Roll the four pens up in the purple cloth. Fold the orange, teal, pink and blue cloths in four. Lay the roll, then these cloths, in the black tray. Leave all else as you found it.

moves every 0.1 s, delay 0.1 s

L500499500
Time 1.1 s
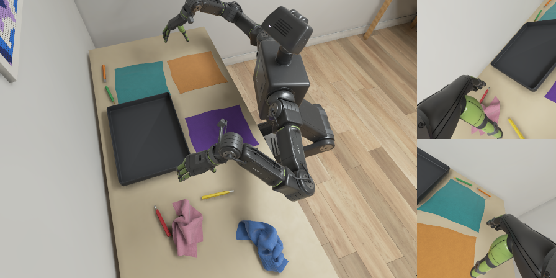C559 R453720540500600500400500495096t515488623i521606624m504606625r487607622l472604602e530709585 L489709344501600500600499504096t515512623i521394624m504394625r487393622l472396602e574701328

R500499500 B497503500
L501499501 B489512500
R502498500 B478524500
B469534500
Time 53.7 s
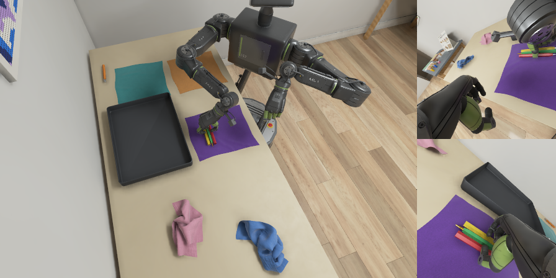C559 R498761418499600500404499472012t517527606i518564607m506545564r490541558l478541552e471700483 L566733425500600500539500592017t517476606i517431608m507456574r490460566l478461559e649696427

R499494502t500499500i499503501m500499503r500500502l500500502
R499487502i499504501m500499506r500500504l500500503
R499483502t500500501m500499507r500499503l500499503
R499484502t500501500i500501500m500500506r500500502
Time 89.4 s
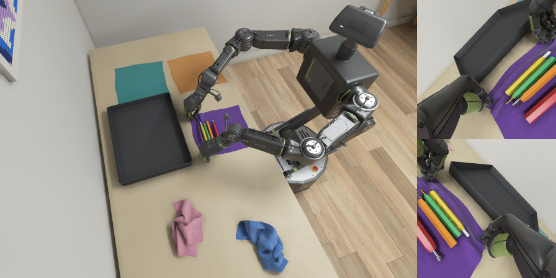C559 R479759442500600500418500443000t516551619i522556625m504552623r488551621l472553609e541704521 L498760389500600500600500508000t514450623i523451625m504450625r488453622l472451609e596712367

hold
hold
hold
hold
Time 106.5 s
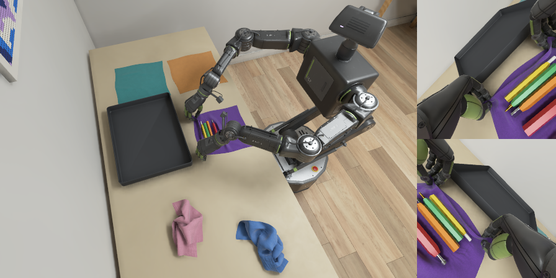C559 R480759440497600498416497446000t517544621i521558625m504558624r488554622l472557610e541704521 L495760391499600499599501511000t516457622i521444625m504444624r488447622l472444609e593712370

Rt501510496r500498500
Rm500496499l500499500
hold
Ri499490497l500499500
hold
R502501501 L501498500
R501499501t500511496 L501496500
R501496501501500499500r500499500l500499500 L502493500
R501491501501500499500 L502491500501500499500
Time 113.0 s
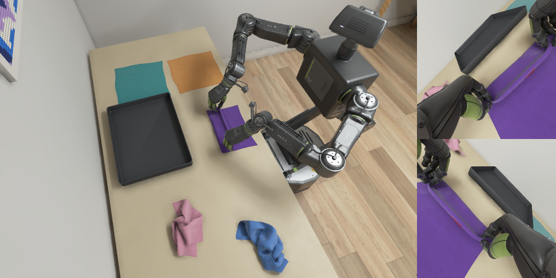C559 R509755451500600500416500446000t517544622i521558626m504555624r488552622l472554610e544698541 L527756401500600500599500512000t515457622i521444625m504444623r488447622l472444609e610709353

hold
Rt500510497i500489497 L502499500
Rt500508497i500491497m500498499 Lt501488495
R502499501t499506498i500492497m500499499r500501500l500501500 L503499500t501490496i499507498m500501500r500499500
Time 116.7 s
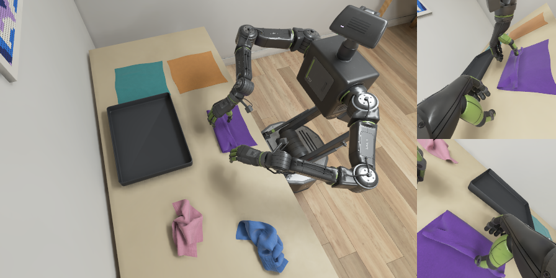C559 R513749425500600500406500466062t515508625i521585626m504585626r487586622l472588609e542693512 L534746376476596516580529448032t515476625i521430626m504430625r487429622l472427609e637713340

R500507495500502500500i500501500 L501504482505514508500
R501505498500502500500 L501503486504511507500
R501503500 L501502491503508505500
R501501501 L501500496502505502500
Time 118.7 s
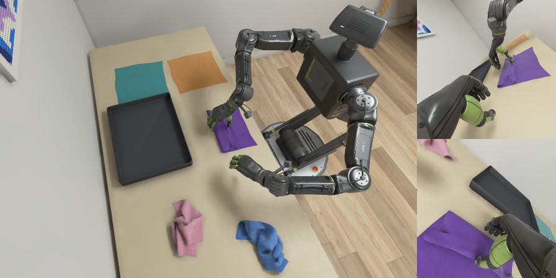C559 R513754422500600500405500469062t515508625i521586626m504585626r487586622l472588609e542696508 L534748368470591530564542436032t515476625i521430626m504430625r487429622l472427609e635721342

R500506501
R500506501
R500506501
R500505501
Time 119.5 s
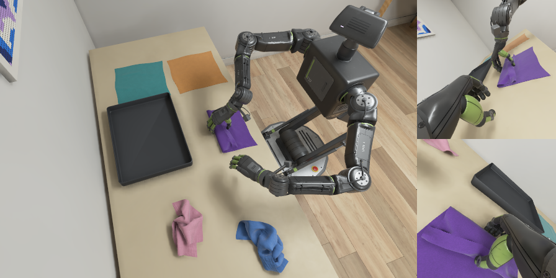C559 R512759422500600500405500469063t515508625i521586626m504585626r487586622l472588609e542699508 L534748368470591530564542436032t515476625i521430626m504430625r487429622l472427609e635721342

hold
hold
hold
R500499502
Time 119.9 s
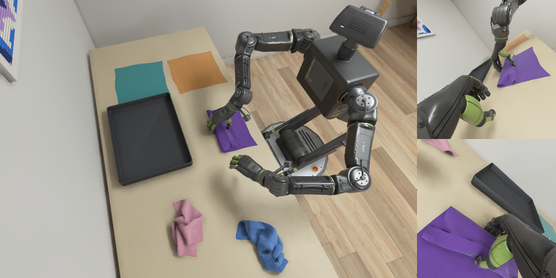C559 R513759422500600500405500469063t515508625i521586626m504585626r487586622l472588609e542699508 L534748368470591530564542436032t515476625i521430626m504430625r487429622l472427609e635721342

hold
hold
hold
R499499501t500502500i500499500m500499500r500495500l500494500
Rt500507500i500497500m500498500
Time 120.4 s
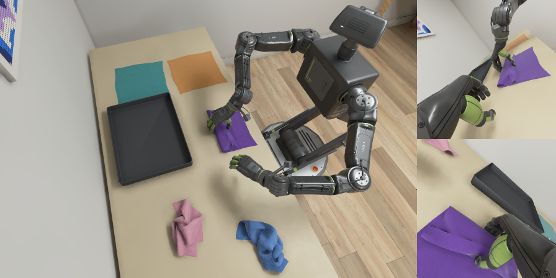C559 R512759422500600500405500469063t515508625i521586626m504585626r487586622l472588610e542699508 L534748368470591530564542436032t515476625i521430626m504430625r487429622l472427609e635721342

R499499500t500513499i500494500m500496499
R499499500t501518498i500491499m500494499r500497500l500499499
R498499500t500518498i500491499r500496500l500498500
Ri499490499m501494499r500495500l500498500
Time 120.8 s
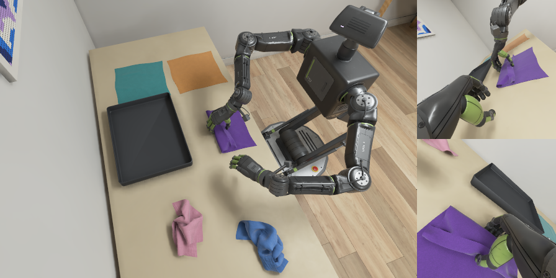C559 R511759422500600500405500469057t516511625i521584625m504583625r487582622l473581609e542699507 L534748369470591530564542436032t515476625i521430626m504430625r487429622l472427609e635721342

R499500501t500518498l500498500
R498500501i500490500m500494500
Rt501513498i500490500m500493500r500493500l500494500
R499500500i500490499m500492500r500493500l500494500
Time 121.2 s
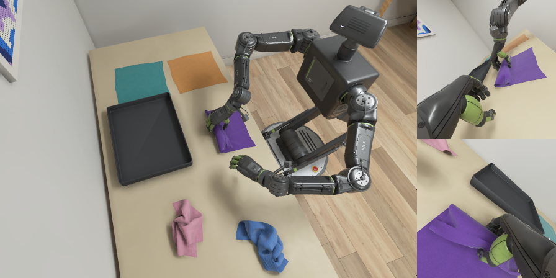C559 R511759422500600500405500469036t516526623i521576625m504578625r487578622l473579609e542700507 L534748368471591530564542436032t515476625i521430626m504430625r487429622l472427609e635721342

R499499500t500508498i500492498m500492499r500492500l500492500
R498499500t500505499i500493499r500494500l500494500
Rt500504500i500495500m500496500r500495500l500495500
R499499501t500506499i500495500
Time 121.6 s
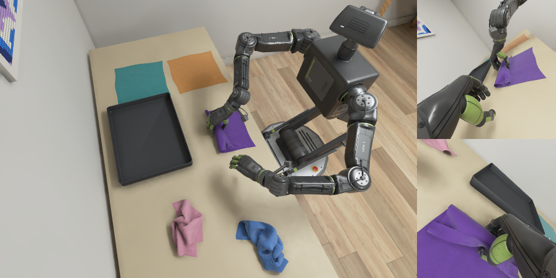C559 R510759422500600500405500469029t516527623i521571625m504571624r487570622l472570609e542700507 L534748369470591530564542436032t515476625i521430626m504430625r487429622l472427609e635721342

R499500501t500511498i500493499m500496500r500496499l500498500
R498500501t501513497i500492498m500495499r500496499l500498500
R498500500t501514496i500491498m500494499r500496499l500498500
Rt501515496r500496500l500498500
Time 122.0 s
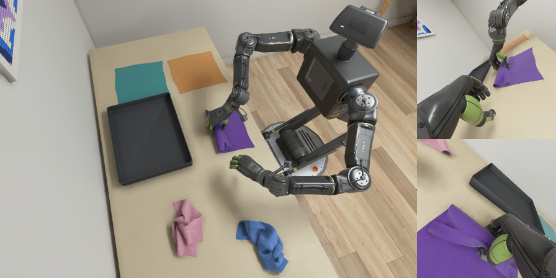C559 R509759421500600500405500469028t516526624i521570625m504569625r487567622l472568609e542700507 L534748368470591530564542436032t515476625i521430626m504430625r487429622l472427609e635721342

R499500500t500513497i500492499m500495499l500498500
R499499501t500506499r500497500l500497500
R499499501m500498500
Rt500504499r501497500l500497500e501496498
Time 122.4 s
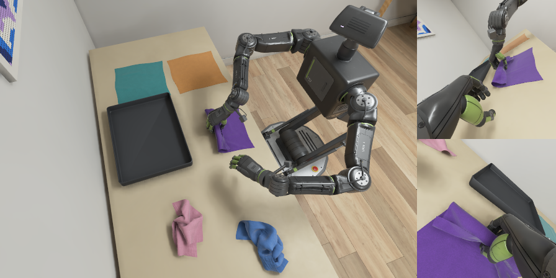C559 R508759421500600500405500469014t516535622i521565625m504563624r487563622l472564609e542700506 L534748369470591530564542436032t515476625i521430626m504430625r487429622l472427609e635721342

Rt500502500i500497499r501497500 Le500496499
Rt500500501i500498500
Rt499499501m500500501r500498500l501498500
Rt499496501i500500501m500501501r500498500
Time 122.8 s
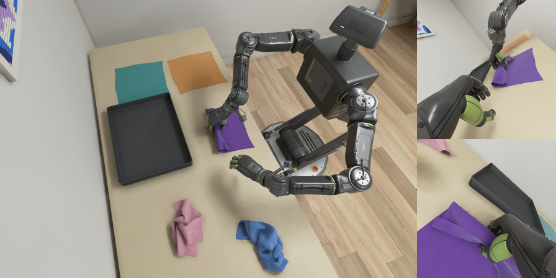C559 R508759421500600500405500469015t516533623i521564625m504562624r488561622l472563609e543699506 L534748368470591530564542436032t515476625i521430626m504430625r487429622l472427609e635719342

Rm500500501r500498500l500498500
Rr500498500
hold
Rl500499500
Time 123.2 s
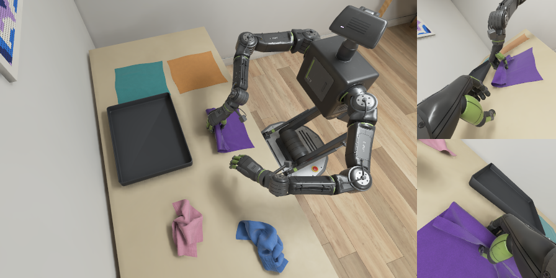C559 R508759421500600500405500469018t515530624i521564626m504563625r488559622l472561609e543699506 L534748368470591530564542436032t515476625i521430626m504430625r487429622l472427609e635720342

Ri500499500
hold
hold
Rr500499499
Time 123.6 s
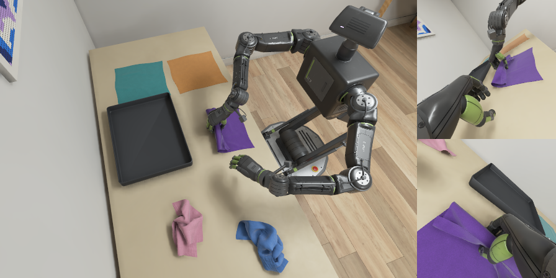C559 R508759421500600500405500469018t515530624i521564626m504563625r488559622l472560609e543699506 L534748368470591530564542436032t515476625i521430626m504430625r487429622l472427609e635720342

Rt500505499i500497499m500498499
Rt501509498i500495498m500497499
Rt501511497i500494498m500497499
hold
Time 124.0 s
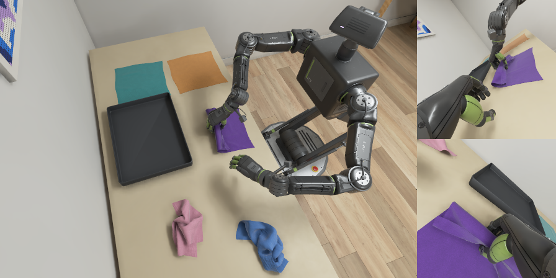C559 R508759421500600500405500469015t515532624i521563625m504561625r488558621l472560609e543699506 L534748368471591530564542436032t515476625i521430626m504430625r487429622l472427609e635720342

Rr500499500
hold
hold
hold
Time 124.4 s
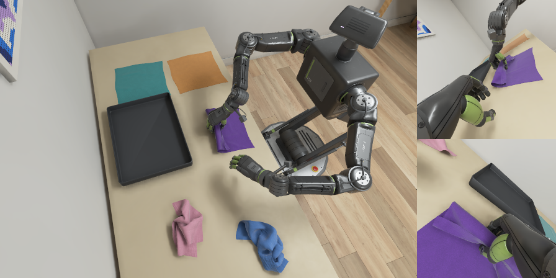C559 R508759421500600500405500469014t516533623i521563625m504561625r488558622l472560609e543699506 L534748368470591530564542436032t515476625i521430626m504430625r487429622l472427609e635720342

R501498501499500503500
R502496501498500506500
R503495502497500509500
R503494503496499511500
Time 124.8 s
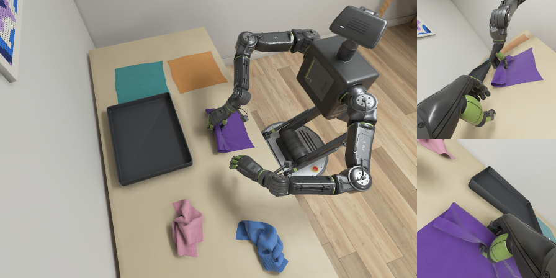C559 R508758421492600498405492469012t516534623i521563625m504561625r488558622l472560609e542698507 L534748368471591530564542436032t515476625i521430626m504430625r487429622l472427609e635720342

R503494503496499512500
R504494502496499512500t500503500i499497500
R504495502495499512500t500501500i500499500l500499500
R504496502495499512500t500502500i500498500r500499500
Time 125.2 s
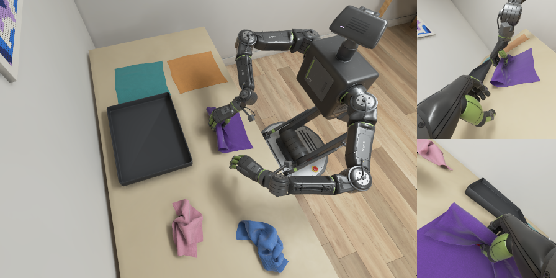C559 R509756421476597492408475468008t516537623i521561625m504560624r488558621l472560609e542698509 L534748369471591530564542436032t515476625i521430626m504430625r487429622l472427609e635720342

R504497502496499512500t500505499i500496499m500499500l500498500
R504498502496499512500r500499500
R504498503495499512500t500504499i500497499
R504498503495500512500t500503499r500499500e500506498
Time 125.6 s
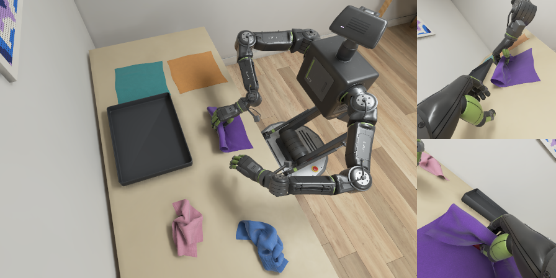C559 R510755421459590486415457469008t516536623i521561625m504559624r488557621l472559610e542700511 L534748368471591530564542436032t515476625i521430626m504430625r487429622l472427609e635720342

R505499503496500511500t500501500i500498500e500504498
R506499502496499511500i500499500e500506498
R505499503495500512500t500501500e500509497
R505500503495500512500t500501500m500500501e500509495
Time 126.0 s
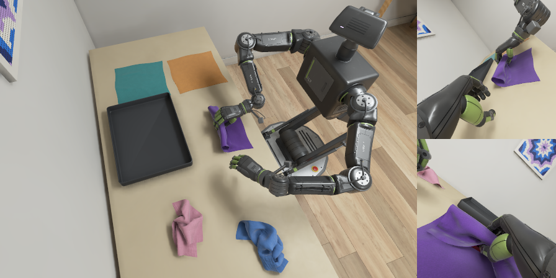C559 R511755422445581479424441472010t516535623i521561625m504559624r488556621l472558610e542703511 L534748368471591530564542436032t515476625i521430626m504430625r487429622l472427609e635720342

R505500503495500512500t499500500i500499500
R506501503496500511500
R505500503497500510500r500499500l500499500
R504499503497500507500
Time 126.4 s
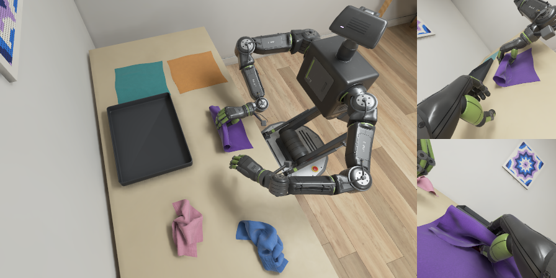C559 R513755423431568474436427476011t515534624i521561625m504559625r488556621l472558610e542707509 L534748368471591530564542436032t515476625i521430626m504430625r487429622l472427609e635720342

R502499502t500500501
R501499501499500501500
R500499501t500501500l501499500
Rr500499500l501498500
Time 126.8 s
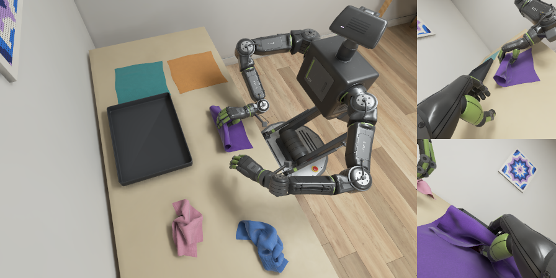C559 R513755423428564473440423478013t515532625i521561625m504559625r488555621l472558610e542709508 L534748368471591530564542436032t515476625i521430626m504430625r487429622l472427609e635720342

Rm500499500
hold
hold
hold
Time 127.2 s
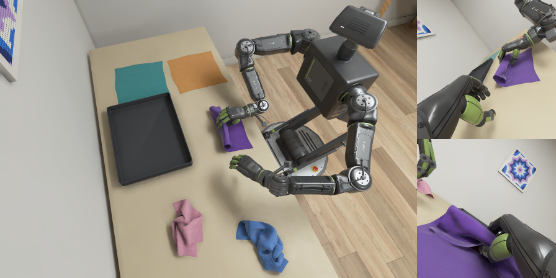C559 R513755423428564473440423478012t515532625i521561625m504558625r488554622l473556610e542709508 L534748368471591530564542436032t515476625i521430626m504430625r487429622l472427609e635720342

R500495501500500501500
R500492501500500502500
R499488500499500503500m500501500r500501500l500501500
R499485500498500504500t500501500m500502500r500505500l500505500e500492498
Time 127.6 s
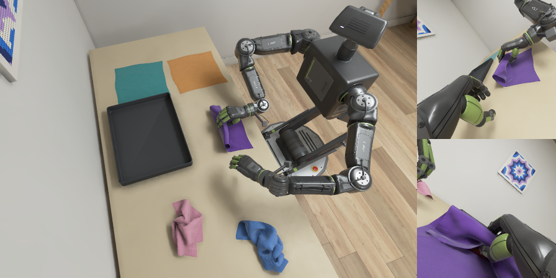C559 R513752423427562473442422478012t515532625i521561625m504558625r488554622l473556610e542708508 L534748368471591530564542436032t515476625i521430626m504430625r487429622l472427609e635720342

R499484501498500504500i499500500m500503500r500507500l500505499
R499485500498500504500m500502500l500505499
R498484500498500505500
R499484501498500505500i500499500
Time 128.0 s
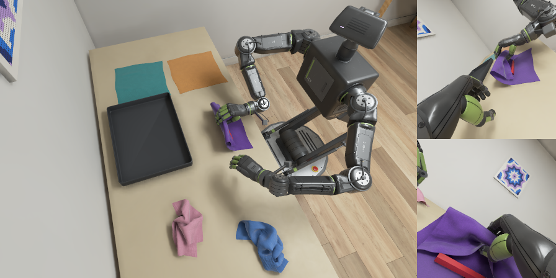C559 R512746422423556471447417480014t515532625i520561625m504560625r488561622l473562609e542705508 L534748368471591530564542436032t515476625i521430626m504430625r487429622l472427609e635720342

R499487501t500502499i501499500
R500491501499500502500
R500495501
Rt500502500
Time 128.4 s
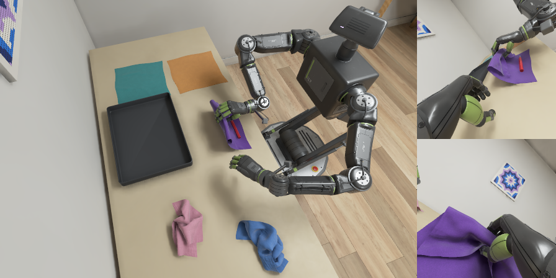C559 R512742422421553470450415481013t515533624i521560625m504560625r488561622l473563609e542704508 L534748368470591530564542436032t515476625i521430626m504430625r487429622l472427609e635720342

hold
hold
hold
hold
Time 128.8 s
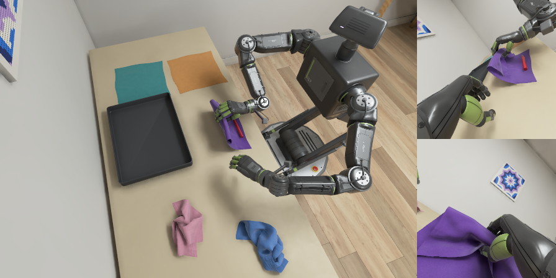C559 R511742422421553470450415481013t515533625i521560625m504560625r488561622l473563609e542704508 L534748368471591530564542436032t515476625i521430626m504430625r487429622l472427609e635720342

hold
R500500500500500499500
R498501499501499497500e500495500
R496503499502499494500
R494505499503500492500t500503499
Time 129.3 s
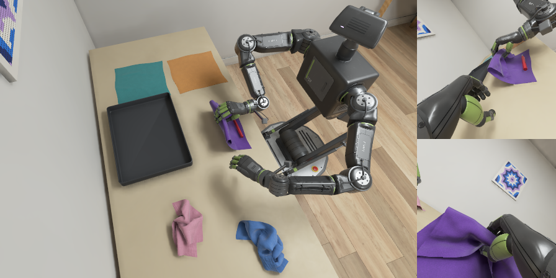C559 R511743422423556470448417480013t515533625i521560625m504560625r488561622l473563609e542703508 L534748368470591530564542436032t515476625i521430626m504430625r487429622l472427609e635720342

R493506499504500491500i499500500
R493505499504500491500
R493505499503500490500
R493506499504500490500i500499500
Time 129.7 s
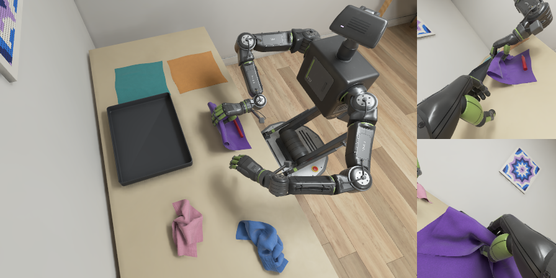C559 R508746421431568474437427476012t515534624i521561626m504560625r488561622l473563609e542702510 L534748368471591530564542436032t515476625i521430626m504430625r487429622l472427609e635719342

R494505498504500490500t500501500e500495501
R494505498504500489500e501492498
R494505498504500488500i500498499
R495506499505500489500
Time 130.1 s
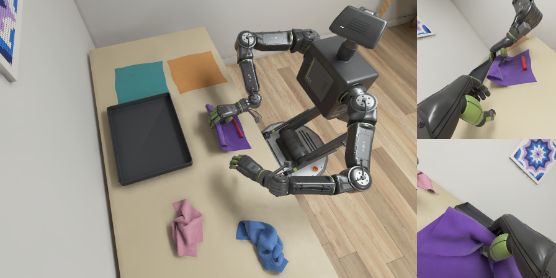C559 R505750420445581479424442471013t515533624i521561626m504560625r488561622l473563609e542700510 L534749369471591530564542436032t515476625i521430626m504430625r487429622l472427609e635720342

R495505499505500489500
R495506499504500489500
R495505499504500489500
R495505499504500489500i501499500
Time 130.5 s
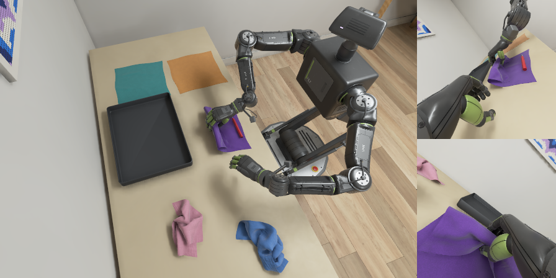C559 R503753419458589484416455468012t515533624i521560625m504560625r488561622l473563609e542699510 L534748368471591530564542436032t515476625i521430626m504430625r487429622l472427609e635720342

R495504499504500489500
R496504500504500488500e501495494
R496504500505499488500
R496504499505499489500
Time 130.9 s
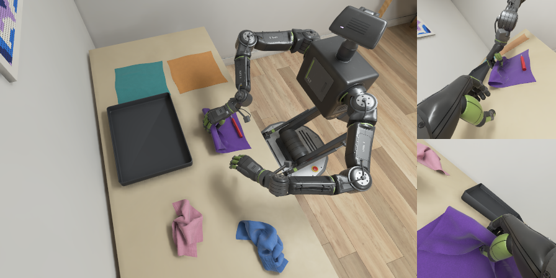C559 R501756419477597491409475466012t515533624i522560625m504560625r488561622l473563609e542697507 L534748368470591530564542436032t515476625i521430626m504430625r487429622l472427609e635719342

R496506499504500489500l500500501
R496504500504500490500i499499500
R498503500503500491500
R499502500502500494500
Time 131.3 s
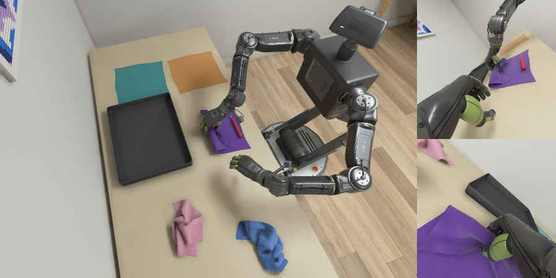C559 R500759418492600497407492464012t515533624i521561626m504560625r488561622l473563610e543698504 L534748368471591530564542436032t515476625i521430626m504430625r487429622l472427609e635720342

R500500501501500497500
Ri500498499l500500499
hold
hold
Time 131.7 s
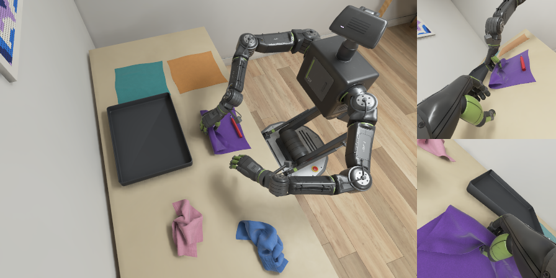C559 R500759418495600498407495464012t515534624i521561625m504560625r488561622l473563609e543699503 L534748368471591530564542436032t515476625i521430626m504430625r487429622l472427609e635720342

Rt501499500i500499500m500501500r500501500l500501500
R502500502t501495500i500504500m500505500r500504500l500504500
R503500502500500499500r500504500
R503499502501500499500t500492501i500507500m500505500r500505500l500505500
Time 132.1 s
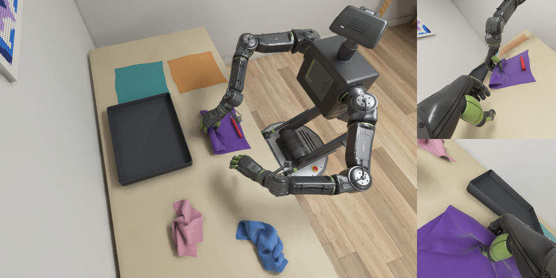C559 R501759418496600498407495464017t516532624i521563625m504564625r488564622l473566609e543699504 L534748368470591530564542436032t515476625i521430626m504430625r487429622l472427609e635720342

R503499502501500499500t500491501i500507500m500504500r500505500l500504500
R503499502500500499500t500489500i500507500m500505500r500506500l500506500
R503500503500500499500t500489500m500505500r500505500l500505500
R503500503500500499500t500490500i500504500m500505500r500505500l500505500
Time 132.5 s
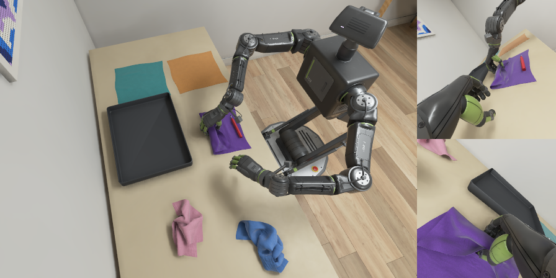C559 R502759419497600499407497464032t516523624i521571625m504569625r488570622l473572609e543698504 L534748368471591530564542436032t515476625i521430626m504430625r487429622l472427609e635720342

R504499502500500499500t500491500i500503500m500505500r500504500l500505500
R504499502501500499500t500489499i500506500m500506500r500506500l500507500
R503499502m500505500
R503499502500500499500t499493499i500505500m500505500r500505500l500504500
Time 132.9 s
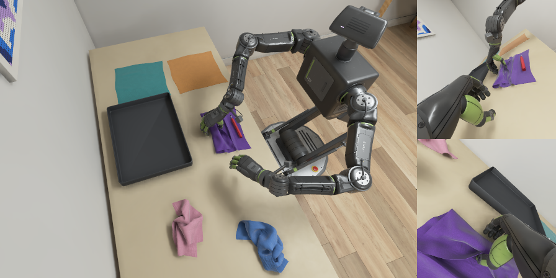C559 R503759419499600500407499464048t515512624i521576625m504575625r488576622l473579609e543698504 L534748369471591530564542436032t515476625i521430626m504430625r487429622l472427609e635720342

Rt500501501m500504500
R502499502t500504501m500503500
Rt500505501m500503500
Rt500504500
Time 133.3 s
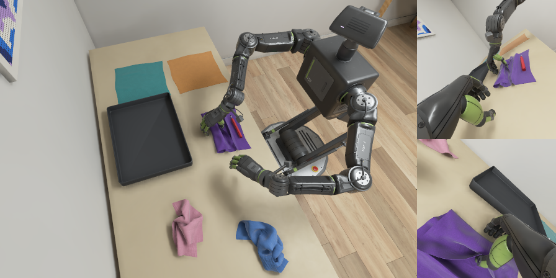C559 R504759420500600500407500464053t515512624i521579625m504580625r488580622l473581609e543698505 L534748369470591530564542436032t515476625i521430626m504430625r487429622l472427609e635720342

Rt500503500m500501500
Rt500503500m500499500
hold
Rt499500500i500502500m500501500r500502500l500503500
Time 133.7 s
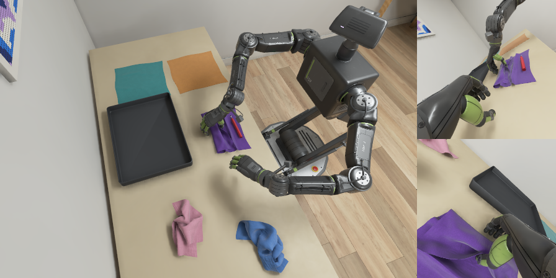C559 R504759420500600500407500464051t515514624i521579625m504581625r488580622l473581609e543698505 L534748368471591530564542436032t515476625i521430626m504430625r487429622l472427609e635720342

R501497501t500499500m500501500
R502494501t500498500i500502500m500502500r500503500
R503490502500500500500t500495500i500504500m500503500r500504500l500503500
R504487503i500503500
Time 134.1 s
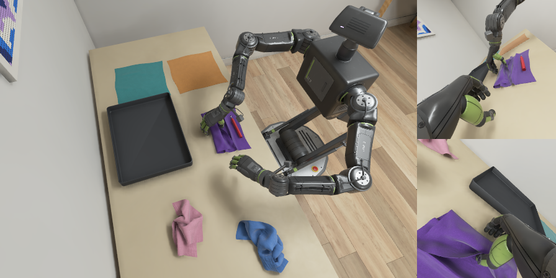C559 R504758420500600500407500464053t515513624i521581625m504582625r488582622l473584609e543698505 L534748368471591530564542436032t515476625i521430626m504430625r487429622l472427609e635720342

R504485503e501489502
R504485504t500499500i500499500m500500501r500499500
R504486505t500501500i500499500m500499500r500499500l500499500
R503486507t500503500i500497500m500498500r500498500l500497500
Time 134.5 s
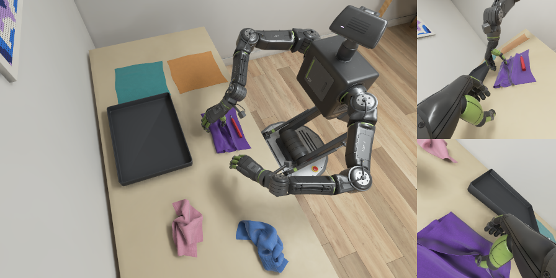C559 R506752421500600500407500464059t515509624i521583625m504584626r488584622l473587609e543694506 L534748369470591530564542436032t515476625i521430626m504430625r487429622l472427609e635720342

R502487509t500505500i500498500m500499500r500494500l500494500
R501487509t500501500m500499500r500498500l500497500
R501489508t500502500i500499500m500499500r500494500l500495500
R500492507i500499500r500499500l499500500
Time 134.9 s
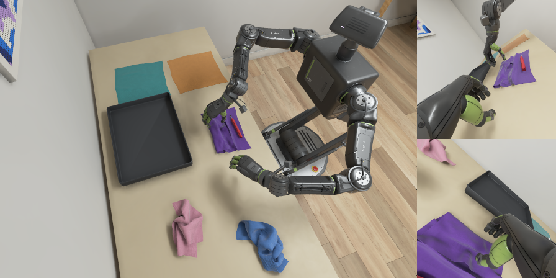C559 R506747424500600500407500465054t515513624i521581625m504582625r488580622l473582609e543691510 L534748369471591530564542436032t515476625i521430626m504430625r487429622l472427609e635720342

R500495505t500503500i500498500
Rt500501500i500499500m500499500r500502500l500502500
Rt500503500i500498500l500501500
Rt500499500i500499500m500498500
R501499501t500502500i500498500m500498500r500498500l500498500
